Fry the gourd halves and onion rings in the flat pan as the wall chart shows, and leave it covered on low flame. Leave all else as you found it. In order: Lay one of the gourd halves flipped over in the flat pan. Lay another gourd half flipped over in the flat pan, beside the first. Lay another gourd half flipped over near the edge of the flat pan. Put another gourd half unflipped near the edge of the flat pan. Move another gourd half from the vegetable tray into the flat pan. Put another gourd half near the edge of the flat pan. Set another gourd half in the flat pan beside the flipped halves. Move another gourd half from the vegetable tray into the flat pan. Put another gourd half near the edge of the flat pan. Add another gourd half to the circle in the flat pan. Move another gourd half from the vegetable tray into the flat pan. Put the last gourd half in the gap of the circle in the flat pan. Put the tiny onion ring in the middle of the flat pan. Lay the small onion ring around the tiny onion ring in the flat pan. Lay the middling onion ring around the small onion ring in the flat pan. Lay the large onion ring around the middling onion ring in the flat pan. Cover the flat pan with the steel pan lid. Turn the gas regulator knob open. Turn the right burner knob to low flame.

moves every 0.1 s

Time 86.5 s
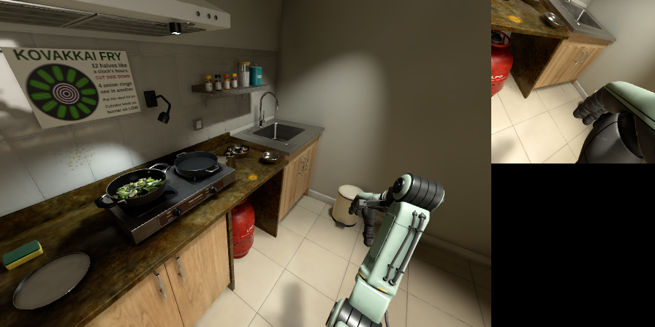C528 R598621370500600500517500599115t519487648i527625649m505626650r484626645e561631300 E510528

hold
E509502
E532507
E565514
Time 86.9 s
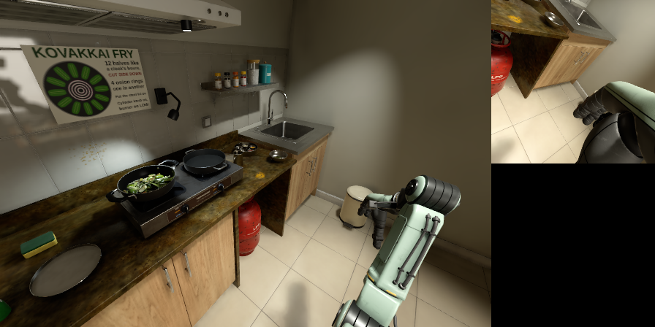C529 R608620362500600500524500597115t519487648i527625649m505626650r484626645e567630296 E514529

E598521
E622526
E635528
E632528
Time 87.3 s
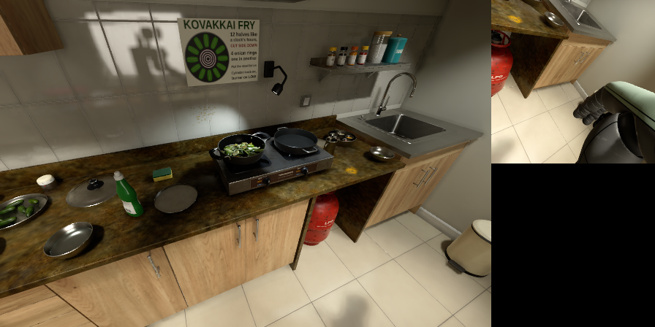C535 R661618292500600500569500572115t519487648i527625649m505626650r484626645e592628255 E544535

E616525
E587519
E551511
hold
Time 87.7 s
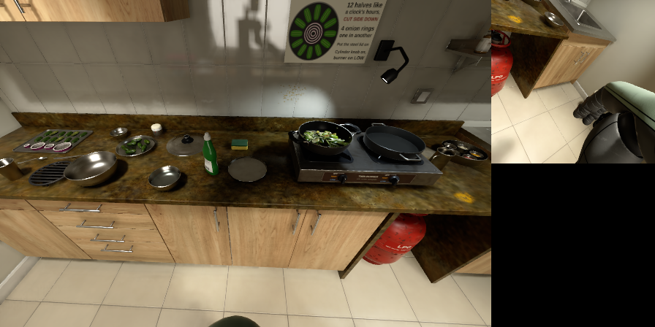C539 R674616232500600500590500543115t519487648i527625649m505626650r484626645e596626222 E565540

hold
hold
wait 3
E502503
E512520
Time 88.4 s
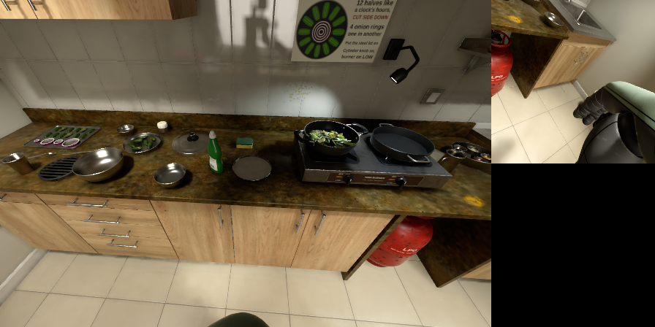C540 R674616229500600500591500541115t519487648i527625649m505626650r484626645e595626221 E566540

E526546
E537566
E537566
E526546
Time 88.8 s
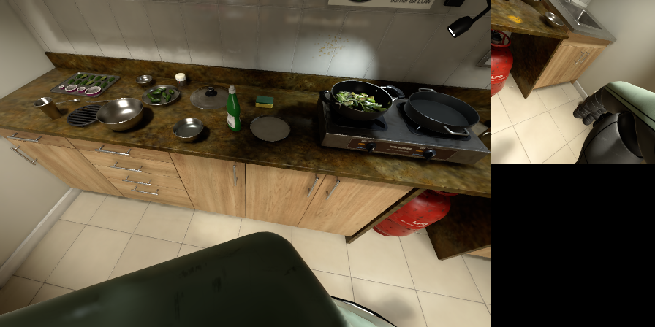C553 R672612210500600500596500529115t519487648i527625649m505626650r484626645e593622212 E573553

hold
hold
hold
hold
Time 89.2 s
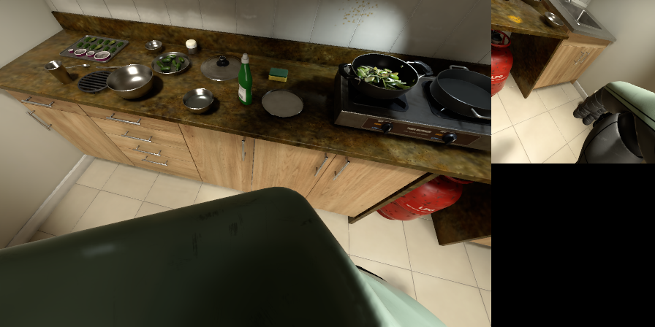C557 R671610203500600500597500524115t519487648i527625649m505626650r484626645e592620209 E576558

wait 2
R500499500
R500495500e500495500
R500487500e500487500
R500479500e500480500
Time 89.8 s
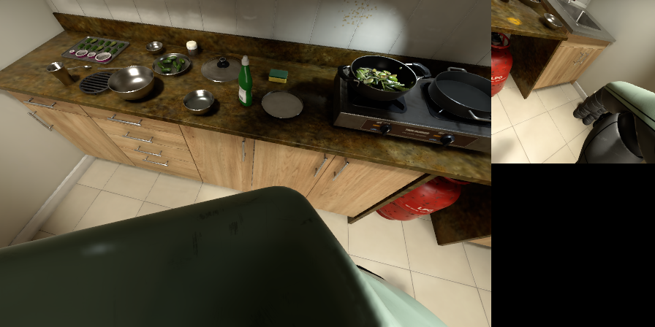C558 R671610203500600500597500524115t519487648i527625649m505626650r484626645e592620209 E576558

R499477500e500478500
R499481500e499480500
R500488500e499487501
hold
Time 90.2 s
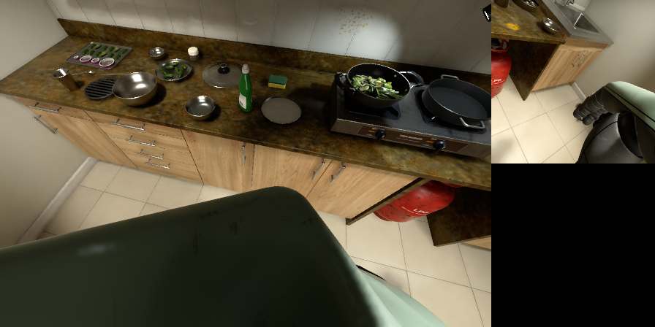C557 R671611203500600500597500524115t519487648i527625649m505626650r484626645e592621209 E576558

hold
hold
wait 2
Ri499500500m500496500
Ri497500500m500472496r500482501
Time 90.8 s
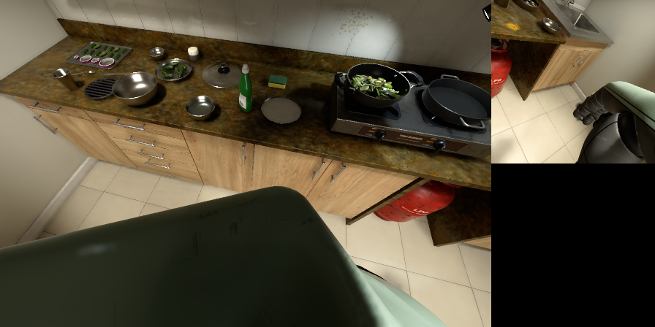C557 R671610203500600500597500524115t519487648i527625649m505625650r484626645e592620209 E576558

Ri494500500m501440475r500449490
Ri494500499m502439453r502427457
Rm502462450r503445438
Rm502486470r503477448
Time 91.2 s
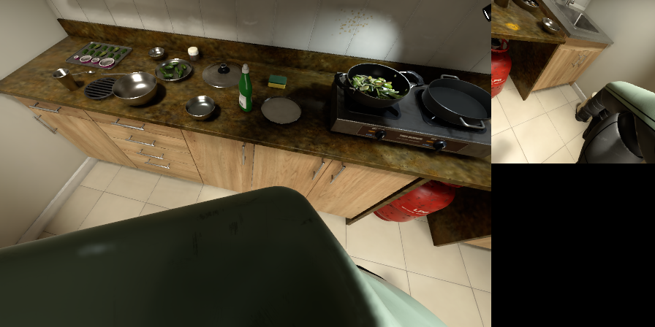C557 R671610203500600500597500524083t519487647i521621650m507557605r486551605e592620209 E576558

Rm501496489r501497475
Rm501498493
R499500502t500501500i499500500m500499495r500500498
R493503515501496497500t500504501i499497500
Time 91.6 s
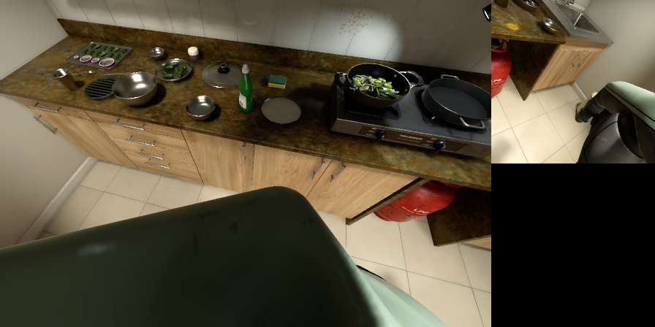C557 R671610203500600500597500524080t520487648i520620650m508553591r487548580e592620209 E576558

R484507533502491494500t500507501i499494500
R477510547503487492500t500509501i500491500
R473511554503485491500t500511500i500491499
R470511556503484491500t500511500i500490500
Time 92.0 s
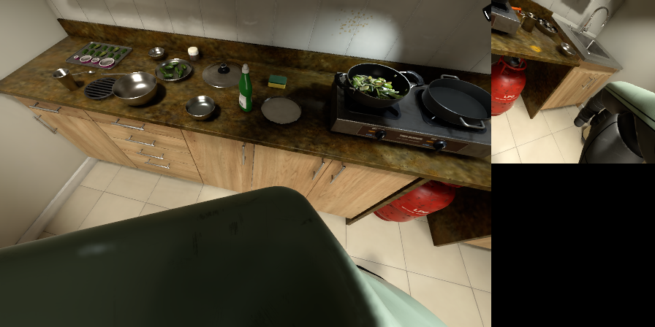C558 R662614221512599504591488540064t520498649i519609650m508552590r487548580e584632216 E576558

R469510557504484492500t500511500i500490500
R468508556504484493500t500510500i500490500
R467507556503483493500t500511500i500489500
R466506556503483494500t500511500i500489500
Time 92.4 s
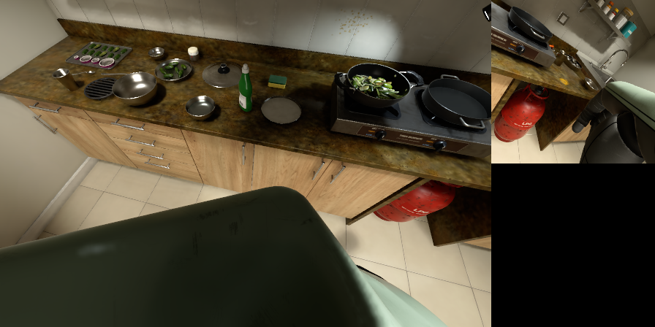C557 R650617243521597511578477558047t520510649i519598650m508552590r487548580e573643225 E576558

R466505556503483495500t500510500i500489500
R466504555502483496500t500510500i501489500
R465503554502483496500t500510500i500494500
R464502554502483496500t500510500i500495500
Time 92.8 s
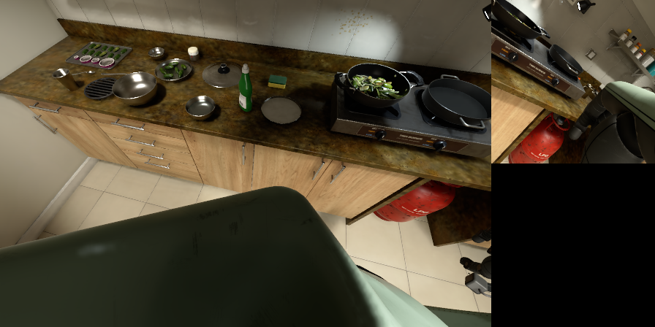C558 R633619271525595520557469576025t520524649i520584650m508552590r487548580e565650235 E576558

R463501554501482496500t500505499i500492498m500500499r500500499
R462500554501482497500t500499500i500498500m500500499r499500500
R462500552500483497500t500501500m500501500r500500501
R461499551500483497500t500504500i500497500m500501500r500500501
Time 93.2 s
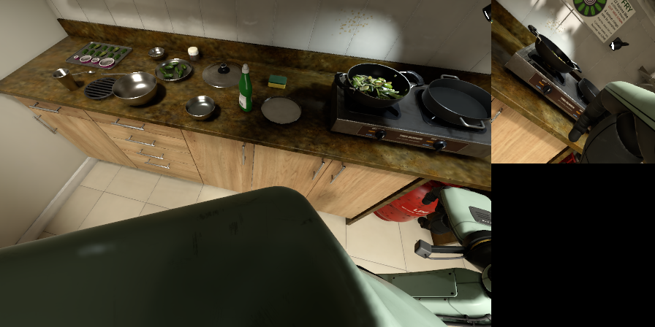C558 R617620294525593527534466588020t520528649i520581650m508552589r486548580e559653244 E576558

R459499551500482497500t502520496i503481495m500500497r500500497
R458498551500482497500t500501500i500501500m500500501r500500499
R458497550500483496500
R457497549500483496500t499491502m500500502r500500502
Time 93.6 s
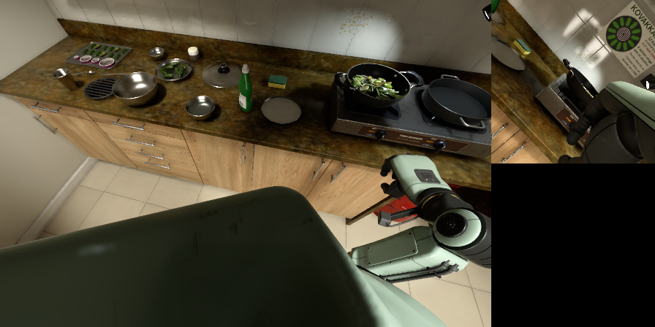C558 R599619316523592531508466594012t520534648i521577649m508553589r486548579e555653254 E576558

R456496548500483496500r500500501
R455495547500483496500
R454495546500484496500
R453495545500484496500
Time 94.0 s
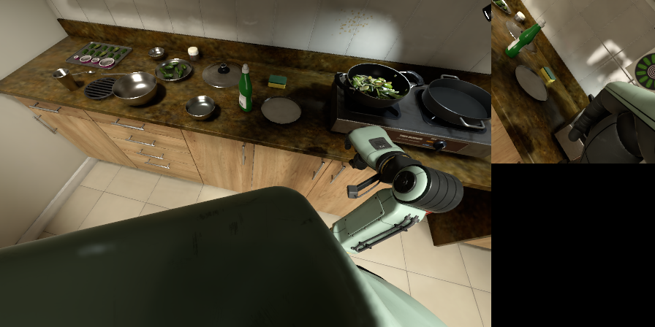C558 R579617337521591536483468593017t520531649i520581650m508553590r486548580e550652266 E576558

R452494544500484496500
R452493543500484496500
R451493543500485495500
R450492543500485495500
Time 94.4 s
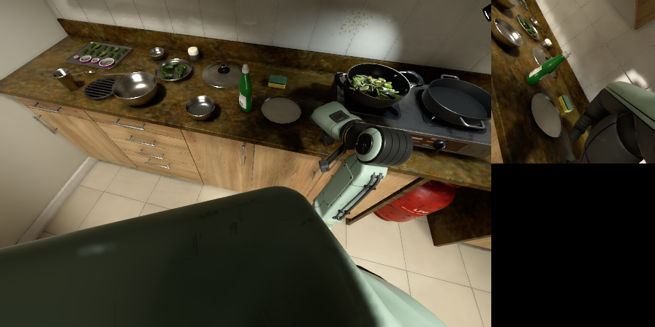C558 R558614356519590539460471587017t520531649i520581650m508553590r486548580e544648280 E576558

R450492542500485495500
R450491541500485495500
R449490541500485495500
R448490540499486495500
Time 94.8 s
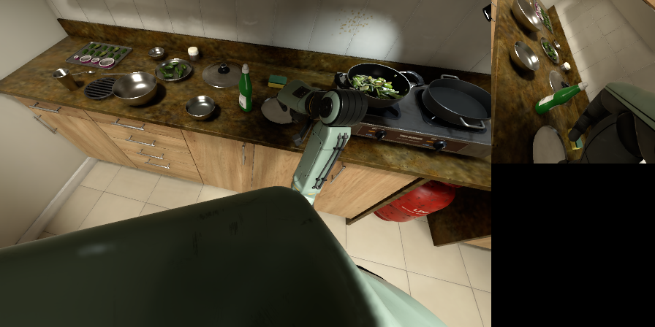C558 R536611374517589541439476576017t520531649i520581650m508553590r486548580e536642295 E576558

R448490540499486494500
R448490540499485494500
R448490539498485494500
R448489539498486494500
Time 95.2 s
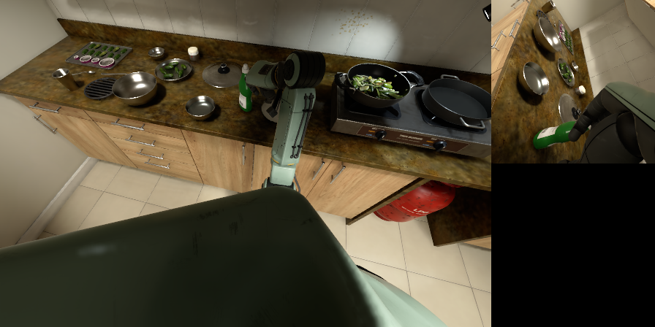C558 R513607391516589542422485561017t520531649i520581650m508553590r486548580e524632309 E576558

R449489538499486494500
R455490534500488495500
R463492527500490496500
R478495516500494498500
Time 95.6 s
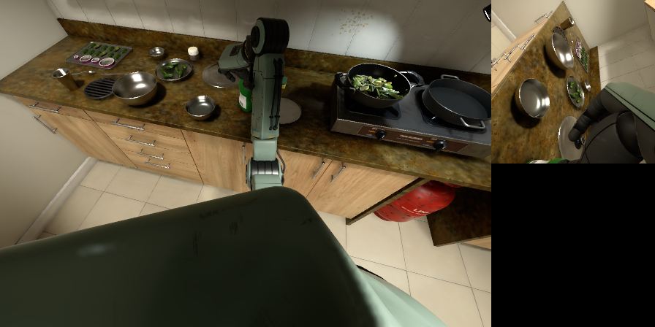C558 R494603405516589542412494547017t520531649i520581650m508553590r486548580e514621320 E576558

R492497506
hold
hold
hold
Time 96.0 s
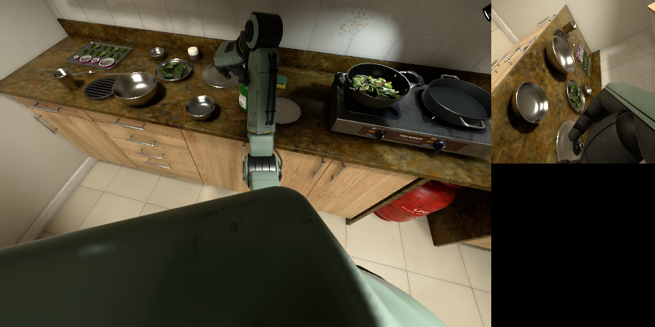C558 R491602406516589543411494545017t520531649i520581650m508553590r486548580e513620321 E576558

B498500498
B494500494
B488500488
B483500482
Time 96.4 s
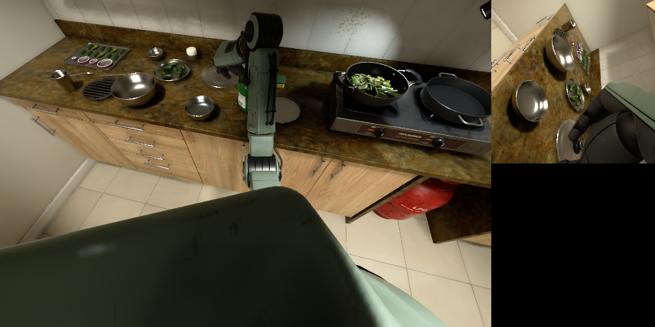C558 R491603406515589543411494545017t520531649i520581650m508553590r486548580e512620320 E576558

B477500477
R500500500 B472501472
B468501466
B464501463
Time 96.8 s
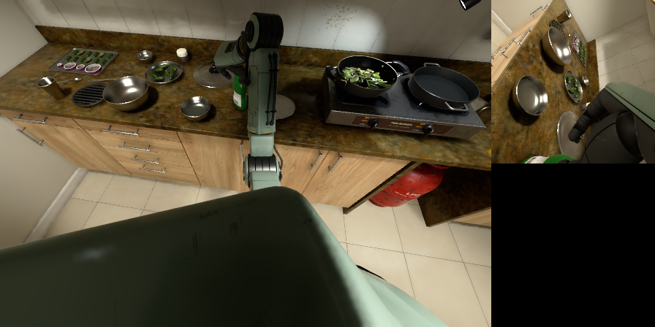C558 R492603407516589543411494545017t520531649i520581650m508553590r486548580e513620320 E576558

B459502460
B454502454
B451502452
R500499500 B448502449
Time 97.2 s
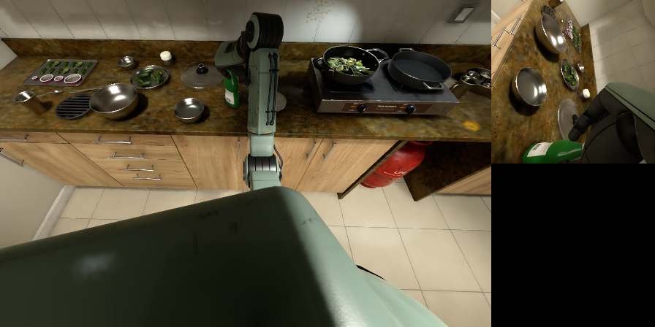C557 R492603407515589543411494545017t520531649i520581650m508553590r486548580e513620321 E576558

B445503444
B441503441
B440504440
B438504438
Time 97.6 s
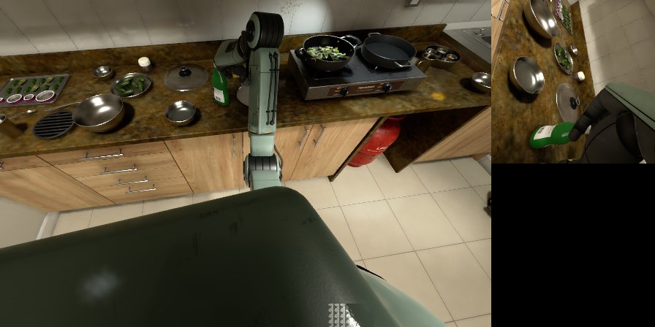C557 R492602407515589543411494545017t520531649i520581650m508553590r486548580e513619321 E576558

B436504438
B435504438
B435504435
B435504435
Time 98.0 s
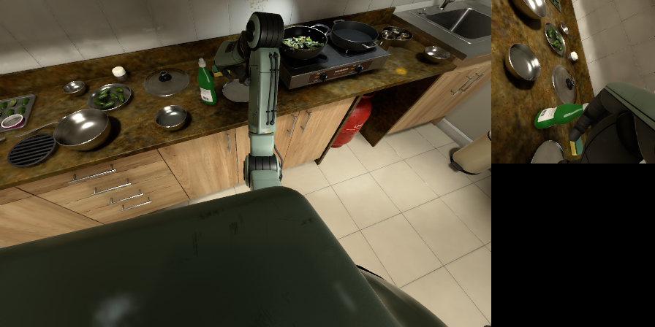C557 R492602407515589543411494545017t520531649i520581650m508553590r486548580e512619319 E576558

B435504436
B436504437
B437504437
B439504439
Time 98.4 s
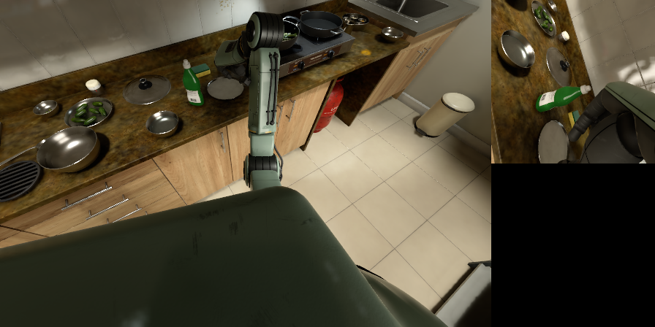C557 R492602407515589543411494545017t520531649i520581650m508553590r486548580e513619321 E576558

B441504442
B443504445
B446503448
B449503451
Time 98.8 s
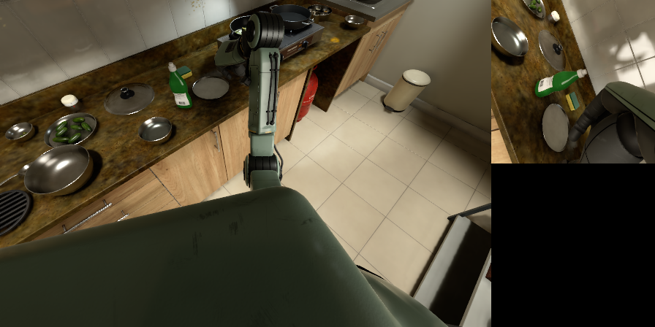C557 R492602407515589543411494545017t520531649i520581650m508553590r486548580e513619321 E576558

B453503454
B457503457
R500500500 B461502463
B465502468
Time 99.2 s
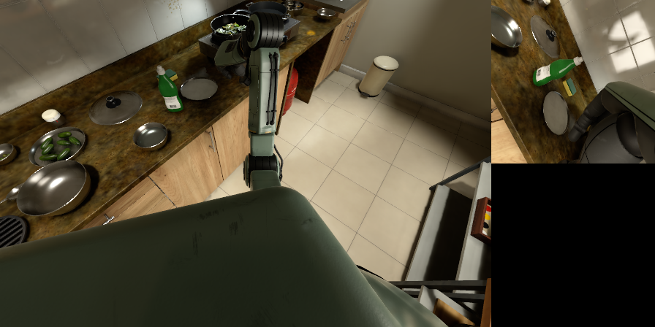C557 R492602407515589543411494545017t520531649i520581650m508553590r486548580e513619321 E576558

B470502473
B476501478
B481501484
R500501500 B485501488
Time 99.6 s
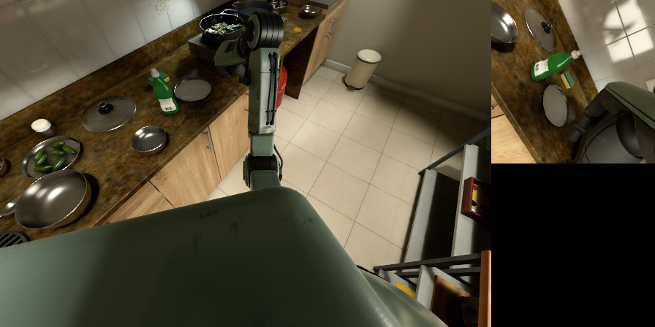C557 R492602407516589543411494545017t520531649i520581650m508553590r486548580e513620321 E576558

B490501492
R499500500
B497501501
B491501507
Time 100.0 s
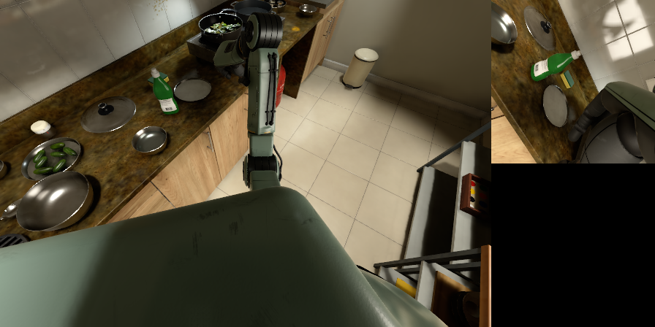C557 R492603407516589543411494545017t520531649i520581650m508553590r486548580e513620321 E576558

B482501517
B474500530
R495499499500499499500 B467499542
B460499549
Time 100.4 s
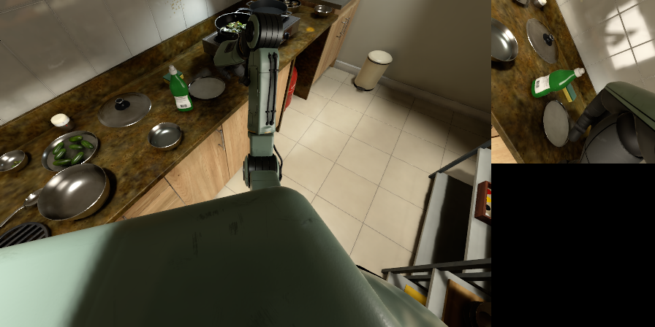C558 R491603407515589543411494545017t520531649i520581650m508553590r486548580e513619321 E576558

R499499500500500500500 B454498555
R498499499 B449497561
B445496565
B441496566
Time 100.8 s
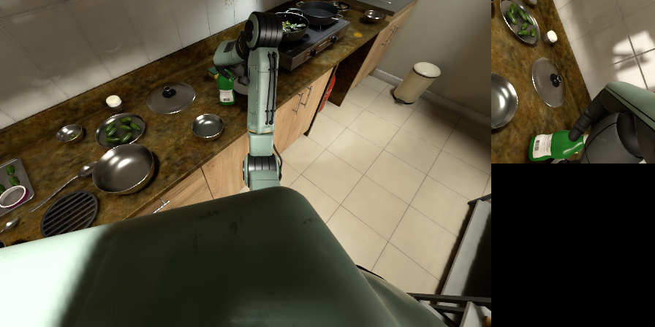C558 R491603407515589543411494545017t520531649i520581650m508553590r486548580e512619320 E576558

B439495568
B438495568
B438494567
B439495564
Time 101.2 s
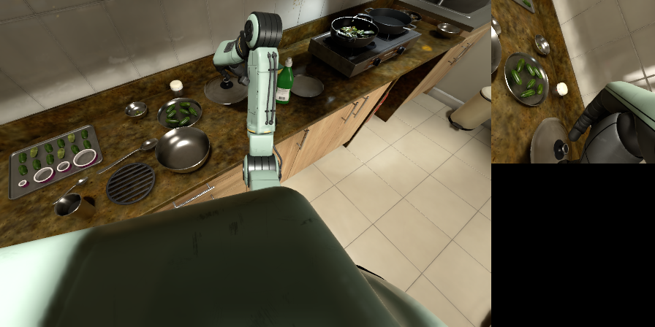C558 R491603407515589543411494545017t520531649i520581650m508553590r486548580e513619320 E576558

B441495560
B444495555
B448496551
B453496543
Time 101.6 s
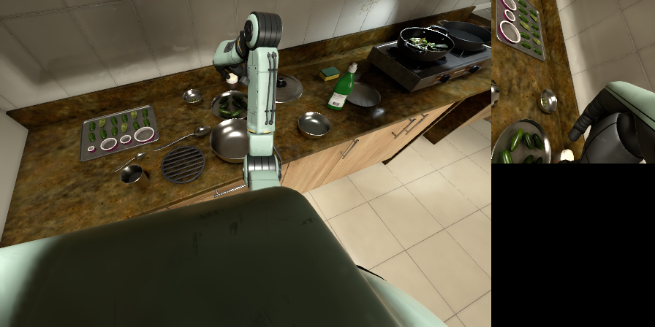C558 R491603407515589543411494545017t520531649i520581650m508553590r486548580e513619321 E576558

R502500499 B460497538
B467497530
R503500500 B474498523
B481498515
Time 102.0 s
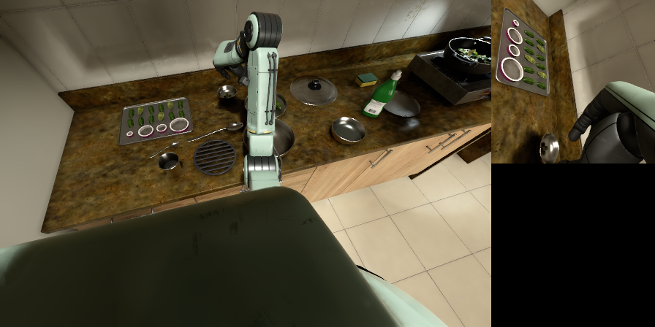C558 R491603407516589543411494545017t520531649i520581650m508553590r486548580e513619321 E576558

R503499500 B490498508
hold
R504500500
hold
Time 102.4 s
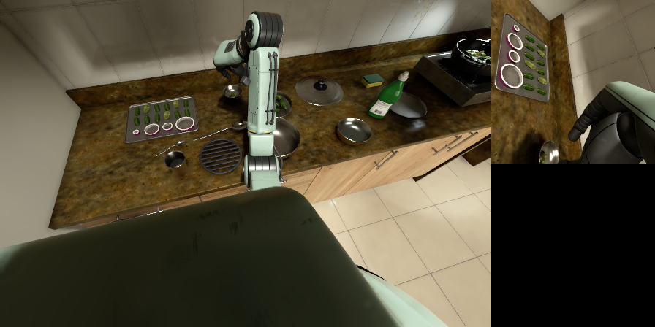C558 R492602407515589543411494545017t520531649i520581650m508553590r486548580e513619321 E576558

hold
hold
hold
hold
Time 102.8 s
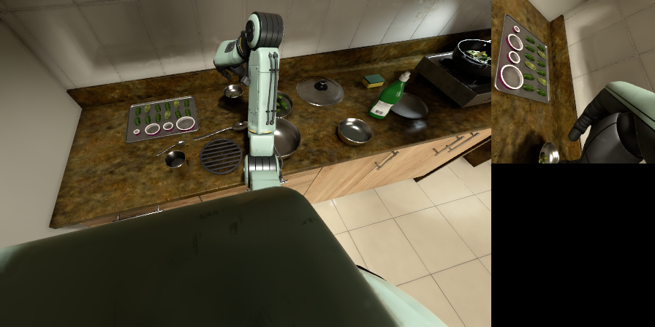C558 R492602407515589543411494545017t520531649i520581650m508553590r486548580e513619321 E576558

hold
hold
R483509502501496499500 B500500500
R466518505502491499500
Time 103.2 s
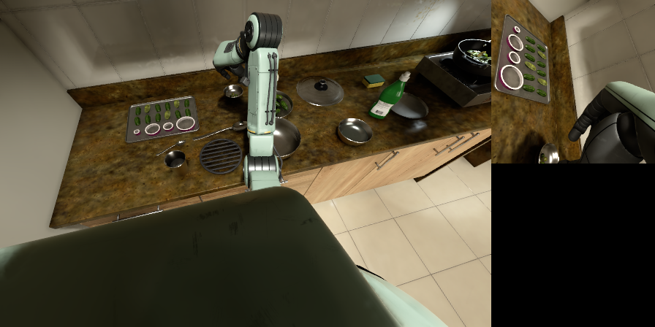C557 R489604407514589544410494543017t520531649i520581650m508553590r486548580e511620320 E576558

R455524507502488499500
R450527508502486499500
R448529508503486499500
R448528508503486499500
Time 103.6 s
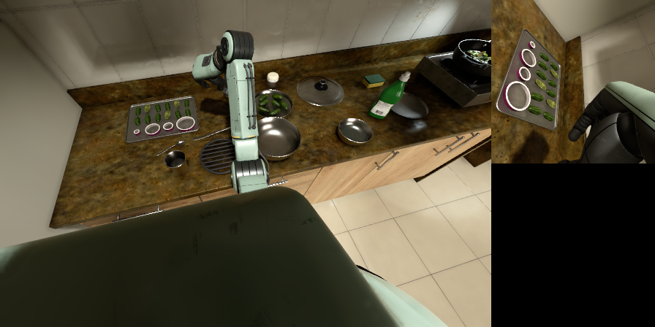C558 R467616411507587548403495524017t520531649i520581650m508553590r486548580e503623317 E576558

R448528507503486499500
R448528507504486499500
R448529507504486499500
R448528506504486499500
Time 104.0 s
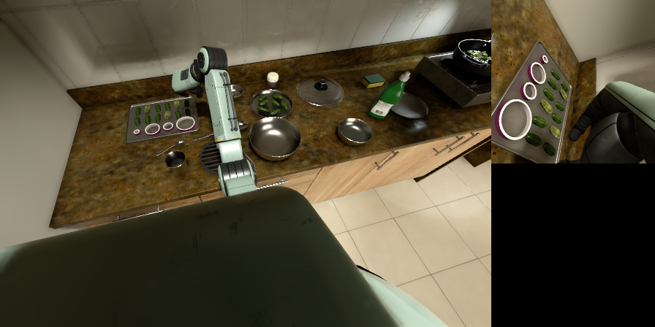C558 R444628414499585553400497503017t520531649i520581650m508553590r486548580e494622316 E576558

R447528505504486500500
R448529505504486500500
R450528504504487500500
R452526504504488500500
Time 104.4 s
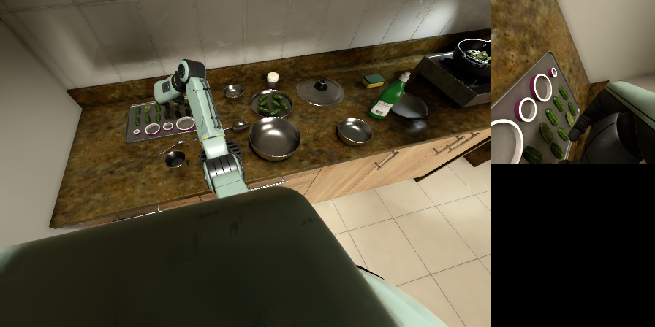C558 R424639416490583555401498484017t520531649i520581650m508553590r486548580e485617317 E576558

R458523503504489500500
R466518502504491500500
R481510501503495500500
R494503500501498500500
